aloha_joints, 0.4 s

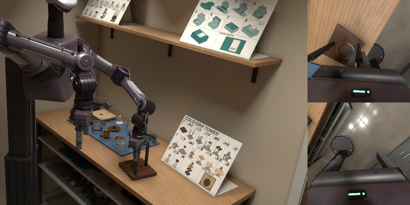R joints 30 129 -30 140 -68 26 125, 269 -397 416, 0 0 -100, 0 -100 0, 110. L joints 61 16 -88 73 -74 -25 116, 462 38 121, 1 0 -100, -45 -89 0, 16. Torso joints 917. Base. Camera 502 -1574 997, 1 94 -33, 99 2 10
[1.060, 0.276, -1.532, 1.266, -1.297, -0.435, 2.020, 0.15, 0.532, 2.252, -0.518, 2.438, -1.179, 0.449, 2.177, 1.00, 0.917, 0.000, 0.000, 0.000]

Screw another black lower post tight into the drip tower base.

[1.163, 0.261, -1.702, 1.286, -1.225, -0.316, 1.234, 0.00, 0.532, 2.252, -0.521, 2.438, -1.177, 0.447, 2.177, 1.00, 0.918, 0.000, 0.000, 0.000]
